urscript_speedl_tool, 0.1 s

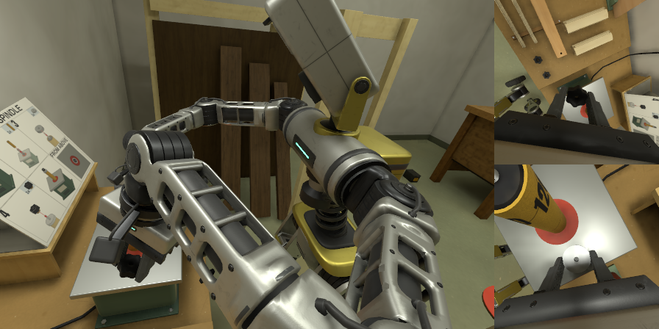R -259 511 507, -2 95 -31, -100 0 5, 48. L -149 351 240, -29 96 -4, -89 -26 37, 36. Base. Camera 695, 5 52 85, 100 -10 0

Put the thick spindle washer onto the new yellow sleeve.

speedl(in_tool([0.064, 0.001, -0.193, 0.00, 0.00, 0.00]), a=5) # right
rq_move(171) # right
speedl(in_tool([0.000, 0.000, 0.000, 0.00, 0.00, 0.00]), a=5) # left
rq_move(197) # left
set_base([0.000, 0.000, 0.00])
